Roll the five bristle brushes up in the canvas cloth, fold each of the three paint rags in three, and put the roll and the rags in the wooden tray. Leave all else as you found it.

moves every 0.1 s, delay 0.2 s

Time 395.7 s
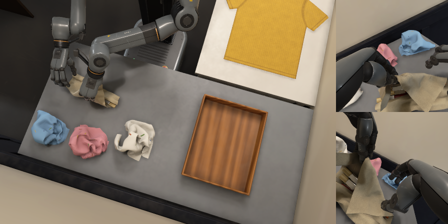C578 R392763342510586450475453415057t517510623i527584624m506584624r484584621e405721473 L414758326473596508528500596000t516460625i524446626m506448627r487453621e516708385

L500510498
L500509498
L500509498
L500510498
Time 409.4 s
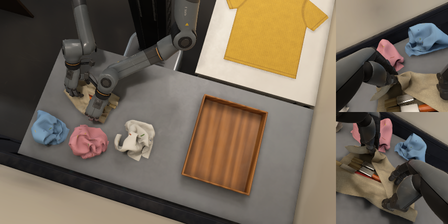C578 R402781336517598495450504414049t517514624i527580625m506580625r484580621e398720449 L413779307466594493527518595000t516460625i524446626m506448627r487453621e516715369

R500500499
hold
R500500500
Rt500504500i500497500m500497500r500497500
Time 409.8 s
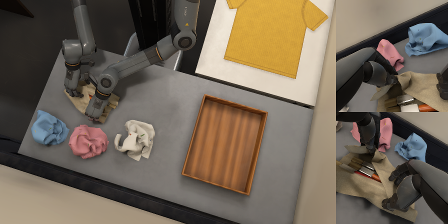C578 R402781336517598495450504414050t517514624i527580625m506580625r484580621e398720449 L413779307466594493527518595000t516460625i524446626m506448627r487453621e516715369

R499500499t500506500i500495500m500495500r500495500
Rt500506500i499494500m500495500
R499500498t500505500i499494500m500495500r500495500
R499500497t500504500i499494500m500495500r500495500
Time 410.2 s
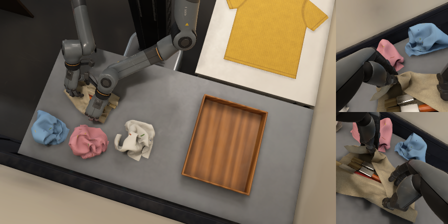C578 R402781336517598495450504414044t517516624i526577625m506577624r485577621e398721449 L413779307466594493527518595000t516460625i524446626m506448627r487453621e516715369

R498500497t500504500i499494500m500495500r500495500
R498501498t500504500i499494500m500495500r500495500
R499501498t500505500i499493500m500495500r500495500
R499501498t500505500i499493500m500495500r500495500
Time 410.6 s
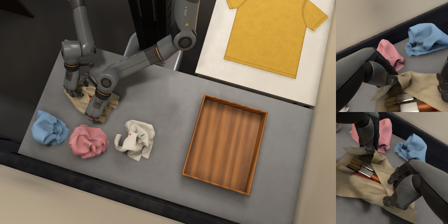C578 R401781334517598495450504414032t517521624i525569625m506570625r485571621e398721448 L413779307466594493527518595000t516460625i524446626m506448627r487453621e516715369

R498501497t500506500i499493500m500495500r500494500
R498501497t500506500i499493500m500495500r500494500
R498501497t500507499i499493499m500495500r501494500
R498501497t500507499i499493499m500495500r501494500
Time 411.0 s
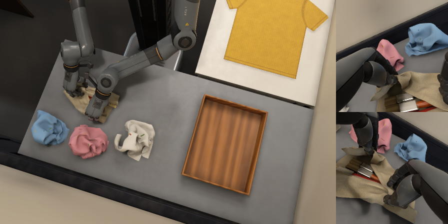C578 R401781333517598495450504414021t517524624i525560625m506564625r486564621e398721447 L413779307466594492527518595000t516460625i524446626m506448627r487453621e516715369

R498501497t500507500i499493500m500495500r501494500
R499501497t500506500m500495500r501494500
R499501497t500506500i499494499m500495500r501494500
R499501498t500508499m500495500r501494499
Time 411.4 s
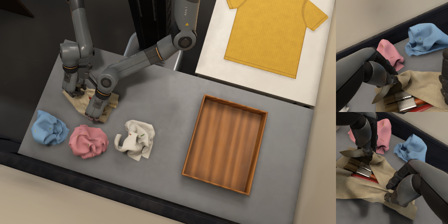C578 R400781332517598495450504413010t517529624i524553625m506558625r487557621e397721445 L413779307466594493527518595000t516460625i524446626m506448627r487453621e516715369

R499502498t500508499m500494500r501494499
R498502497t500508499m500494499
Rt501503499m500494499r500497500
R499502499t501513496i499493497m500497498
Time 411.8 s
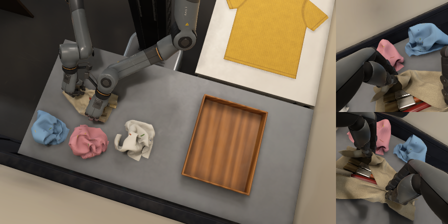C578 R400781331517598495450504413001t516533624i524549624m506553625r487550621e397721445 L413779307466594493527518595000t516460625i524446626m506448627r487453621e516715369

Rt503523492i499488495m500496497
Rt504530488i499484493m500494496
R500501500
hold
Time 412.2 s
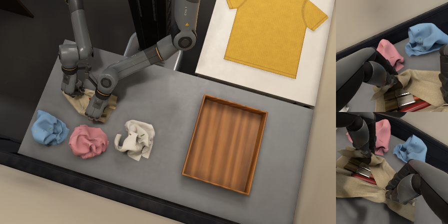C578 R399781331517598495450504414000t516536624i524550625m506549624r487548621e397721444 L413779307466594493527518595000t516460625i524446626m506448627r487453621e516715369

hold
hold
R500500500
R499498499
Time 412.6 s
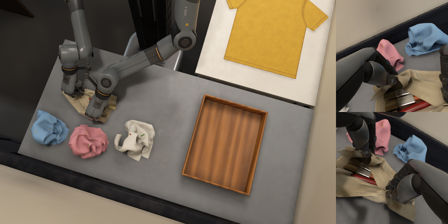C578 R399781331517598495450504414000t516536624i524549625m506549624r487548621e397721444 L413779307466594493527518595000t516460625i524446626m506448627r487453621e516715369

R499496498t504528488
R499494498
R498493498
R498493498
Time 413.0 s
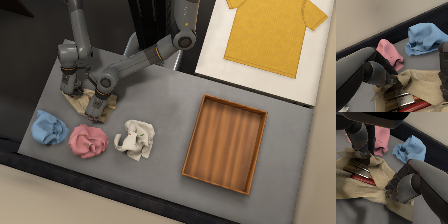C578 R399780330517598495450504414000t516536624i524549625m506549624r487548621e397721444 L413779306466594493527518595000t516460625i524446626m506448627r487453621e516715369

R498493498
R498494498
R498495498
R499497499
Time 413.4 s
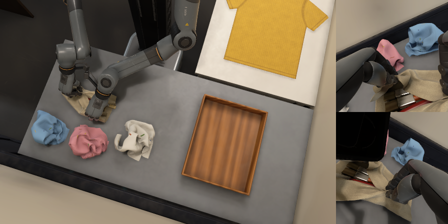C578 R398777329517598495450504413000t516536624i524549625m506549624r487548621e396721443 L413779307466594493527518595000t516460625i524446626m506448627r487453621e516715369

hold
R500499500
hold
hold
hold
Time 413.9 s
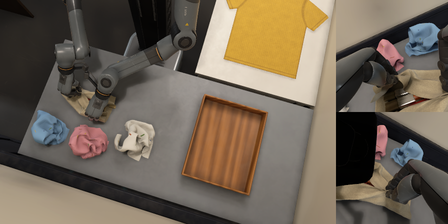C578 R398776329517598495450504413000t516536624i524549625m506549624r487548621e396721443 L413779307466594493527518595000t516460625i524446626m506448627r487453621e516715369

R500500501499499500500
R499500502498498499500 L501500501
R499501503497495498500 L501500502
R499501503496493496500 L501500503
R498501504495492495500 L502500503
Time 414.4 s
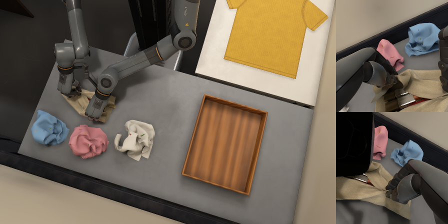C578 R397776329518598494451503413000t516536624i524549625m506549624r487548621e395721444 L413779307466594493527518595000t516460625i524446626m506448627r487453621e516715369

R498501505495491495500 L503500503
R500501506495490496500 L505500504
R504501507496492496500 L507500505
R510501508497494497500 L512500507
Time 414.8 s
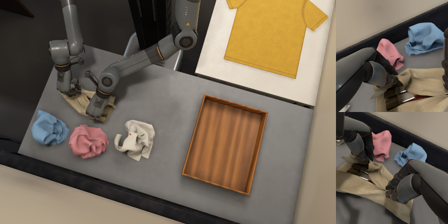C578 R397776331525596489463500407000t516536624i524549625m506549624r487548621e389718448 L414779308466594493527518595000t516460625i524446626m506448627r487453621e517715370

R516500508498496498500 L518500508
R522500509 L522500509
R525500510 L524500510
R526500510 L525500511
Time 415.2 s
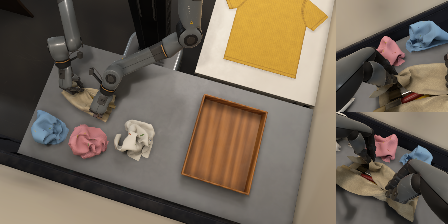C578 R401777334530595488472496404000t516536624i524549625m506549624r487548621e386717452 L419779311466594492527518595000t516460625i524446626m506448627r487453621e523716373

R526500510e515502509 L525500510e526497507
R526500510 L525500509
R526500508 L526501508
R527501505 L527501505
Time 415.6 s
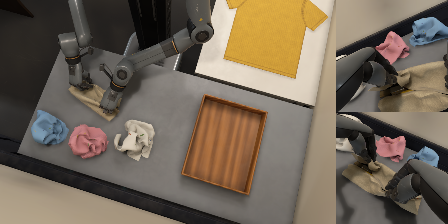C578 R412777338530595487472496404000t516536624i524549625m506549624r487548621e393718456 L430779315466594492527518595000t516460625i524446626m506448627r487453621e533716377

R529500501 L528500501
R530500497 L528500497
R530500494e511503491 L529500495e522489501
R530500492e503503488 L530500492
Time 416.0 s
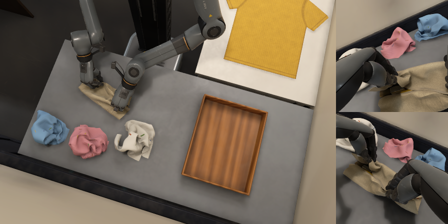C578 R424777341530595487472496404000t516536624i524549625m506549624r487548621e402719458 L442779317466594492527518595000t516460625i524446626m506448627r487453621e544714381

R530500491e501504486 L530500491
R530500492e498504484 L530500492
R530500492e494503481 L531500492
R530500491e493503478 L531501492
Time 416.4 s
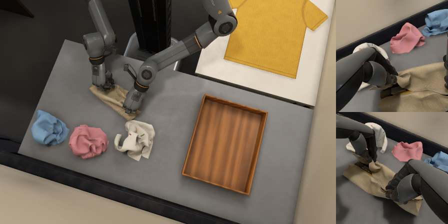C578 R437777337530595487472496404000t516536624i524549625m506549624r487548621e405720453 L455779314466594492527518595000t516460625i524446626m506448627r487453621e553709381

R530500491e493503477 L530500491
R530500491e494502475 L530500491
R530500492e495501473 L530500491
R529500492e496500472 L531501492
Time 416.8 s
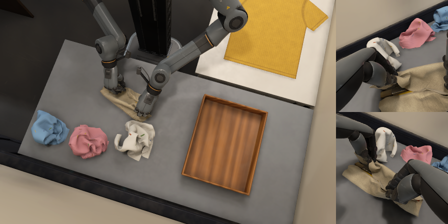C578 R449777334530595487472496404000t516536624i524549625m506549624r487548621e403722444 L467779312466594492527518594000t516460625i524446626m506448627r487453621e561704383

R529500492e503500475 L530500492
R527500492 L527500493
R523499494 L522500494
R516499496 L516500495
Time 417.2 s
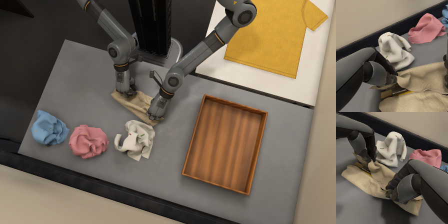C578 R464777330530595488472496404000t516536624i524549625m506549624r487548621e402722432 L482779307466594492527518595000t516460625i524446626m506448627r487453621e567699385

R510499497 L510500497
R504500499 L505499498
R501500500 L501500500
hold
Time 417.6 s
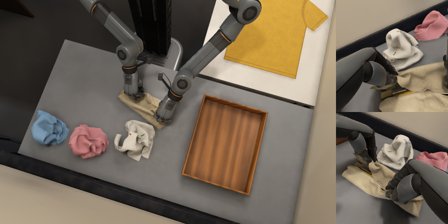C578 R472777328530595488472497404000t516536624i524549625m506549624r487548621e408722428 L490779305466594492527518595000t516460625i524446626m506448627r487453621e569697386

R500500500
hold
hold
Rt502515494i500495498m500504500r499509502
R499499500t501492500i502517502m500517502r498522502
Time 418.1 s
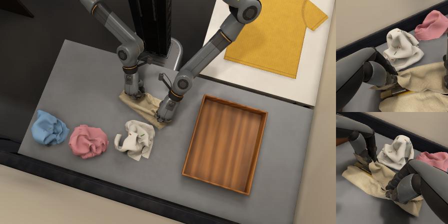C578 R472777328530594488472497404000t516536624i524549625m506549624r487548621e408722428 L490779305466594492527518595000t516460625i524446626m506448627r487453621e569697387

Rt501475500i503530501m500528501r497530500
Rt501470501i503529500m500529500
Rt500479500i502521498r499511499
Rt500492499r499508499
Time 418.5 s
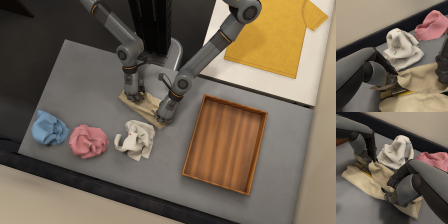C578 R472776328530594488472497404030t517523624i526570626m506570625r485572622e408722428 L490779305466594492527518595000t516460625i524446626m506448627r487453621e569697387

hold
Ri500501500
hold
hold
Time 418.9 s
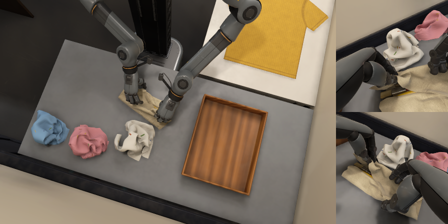C578 R472776328530594488472497404057t517510623i527584624m506584624r484583621e408722428 L490779305466594492527518595000t516460625i524446626m506448627r487453621e569697387

hold
R499499499
R498498499
R498497499
R497495501
R496493503
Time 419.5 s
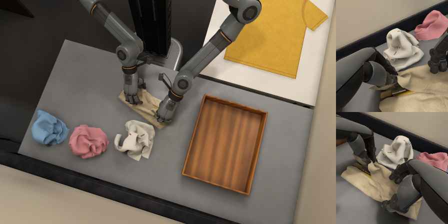C578 R471776328530594488472497404058t517510623i527584625m506584624r484583621e408722428 L490779305466594492527518595000t516460625i524446626m506448627r487453621e569697387

R493490506
R491486508e484499504
R489485509e481499504
R489485509
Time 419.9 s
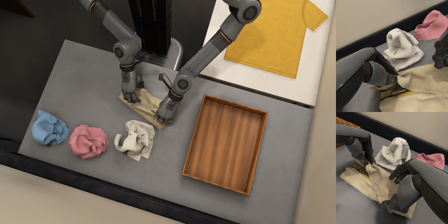C578 R469772330530594488472497404058t517510623i527584625m506584624r484583621e406722430 L490779305466594492527518595000t516460625i524446626m506448627r487453621e569697387

R490486510498499501500 L500498500
R490487511495498502500 L500497500
R489490513492498503500 L500495499
R488493514488497503500 L499493499
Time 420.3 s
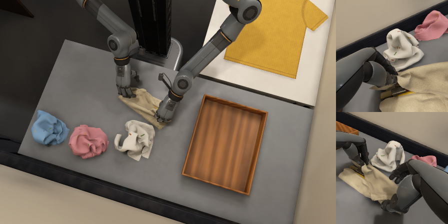C578 R464766334530594486473494404058t517510623i527584625m506584624r484583621e399722434 L490778305466594492527518595000t516460625i524446626m506448627r487453621e569697386

R488494515486496504500 L498492498
R488494515486496504500 L499492498
R489495515486496504500 L499492498
R489495515486495504500e482491520 L499492499
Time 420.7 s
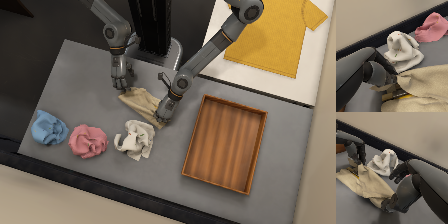C578 R458762339526592470478475406058t517510623i527584625m506584624r484583621e393720443 L489776304466594492527518595000t516460625i524446626m506448627r487453621e571695385

R489495515486495504500e480490517 L500492499
R488495515486496504500e482489515 L499492499
R489496513487496504500 L499491499
R491497511490497503500 L499491499499500500500
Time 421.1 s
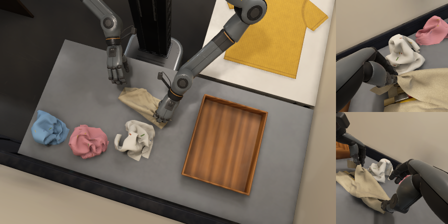C578 R453759345522585452486454412058t517510623i527584625m506584624r484583621e385716452 L489772304466594492527518595000t516460625i524446626m506448627r487453621e572692383

R495498506494498501500 L499490500498500500500
R498499502497499500500 L500490502496500500500
L500489503495500500500
L499489503495499501500
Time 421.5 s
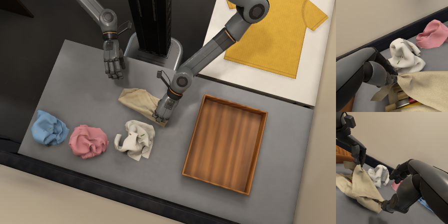C578 R450757349521579442491443418058t517510623i527584625m506584624r484583621e379713455 L489768304466593490527520594000t516460625i524446626m506448627r487453621e573690383

L499489503495499501500
L499489503495500500500
L499489502495500500500
R500500500 L499489502495500501500
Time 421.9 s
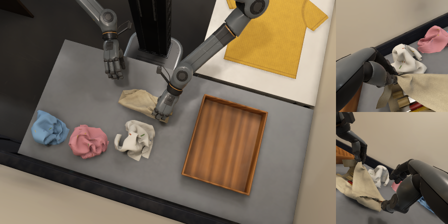C578 R450757349521579442491443419058t517510623i527584625m506584624r484583621e378712455 L489763305465592483526527593000t516460625i524446626m506448627r487453621e574692389

L499490503495500501500
L499490503495500500500e501501509
L499489503495499500500e501501508
L499489502495499500500e499503511
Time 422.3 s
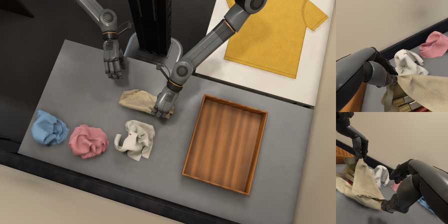C578 R450757349521579442491443419058t517510623i527584625m506584624r484583621e378712455 L488758306465591476526534590000t516460625i524446626m506448627r487453621e574694394

L500490502496500500500
L500490503496500501500
L500490503495500501500
L500491503495500501500
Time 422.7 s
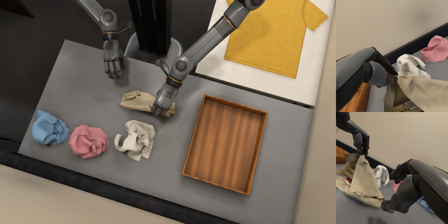C578 R450757349521579442491443419058t517510623i527584625m506584624r484583621e378712455 L488754306466589469526540588000t516460625i524446626m506448627r487453621e574694398

L500491503496500501500
L500491504496499501500
L500491504496499501500
L500492503496500501500
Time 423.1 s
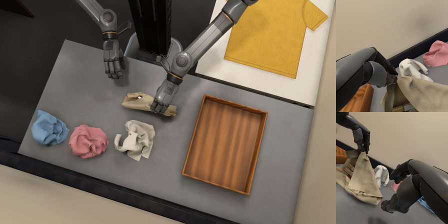C578 R450757349521579442491443419058t517510623i527584625m506584624r484583621e378712455 L488749307465586463525547585000t516460625i524446626m506448627r487453621e573696405

L500492503496500501500
L500492503496500500500
L500492503496500500500
L500491503496500501500
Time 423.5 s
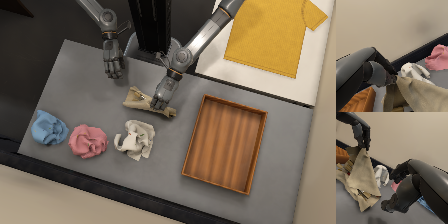C578 R450757349521579442491443419058t517510623i527584625m506584624r484583621e378712455 L489746309464583458524552582000t516460625i524446626m506448627r487453621e570699411

L500491504496500501500e490507518
L500491504496499501500e488507518
L500492503496499501500e485508519
L500493503496500501500e482508520
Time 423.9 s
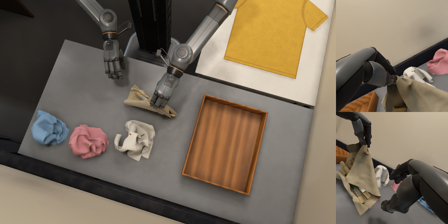C578 R450757349521579442491443419058t517510623i527584625m506584624r484583621e378712455 L489742310464580453523557579000t516460625i524446626m506448627r487453621e566701418

L501494502497500501500e484507517
L501496502498500500500
hold
hold
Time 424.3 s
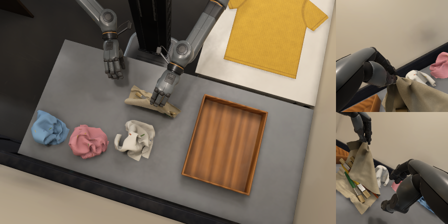C578 R450757349521579442491443419058t517510623i527584625m506584624r484583621e378712455 L489739311463577449522561576000t516460625i524446626m506448627r487453621e560704426

hold
hold
hold
hold
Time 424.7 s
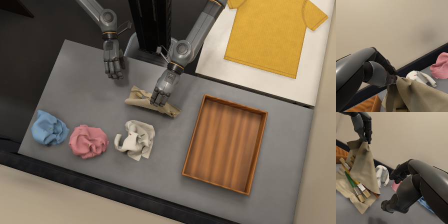C578 R450757349521579442491443419058t517510623i527584625m506584624r484583621e378712455 L489739311463577448522561576000t516460625i524446626m506448627r487453621e558705427

L500499500
hold
hold
hold
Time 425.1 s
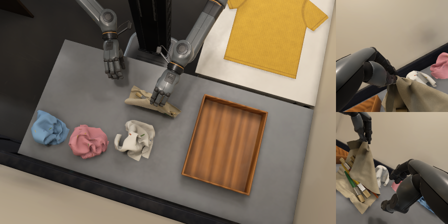C578 R450757349521579442491443419058t517510623i527584625m506584624r484583621e378712455 L489739311463577448522561576000t516460625i524446626m506448627r487453621e559705427

hold
hold
hold
hold
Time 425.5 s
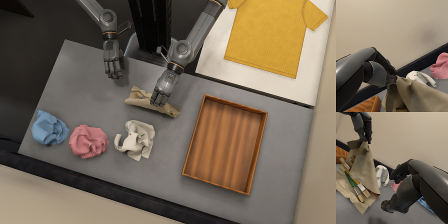C578 R450757349521579442491443419058t517510623i527584625m506584624r484583621e378712455 L489739311463577448522561576000t516460625i524446626m506448627r487453621e559705427

hold
hold
hold
hold
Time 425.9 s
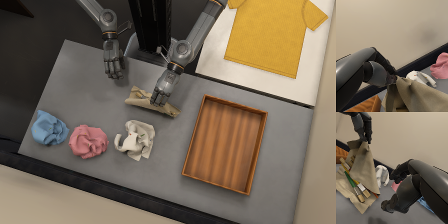C578 R450757349521579442491443419058t517510623i527584625m506584624r484583621e378712455 L489739311463577448522561576000t516460625i524446626m506448627r487453621e559705427

hold
hold
hold
hold
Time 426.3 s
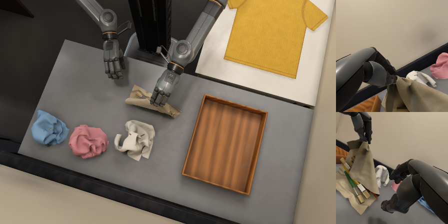C578 R450757349521579442491443419058t517510623i527584625m506584624r484583621e378712455 L489739311463577448522561576000t516460625i524446626m506448627r487453621e559705427

hold
hold
hold
hold
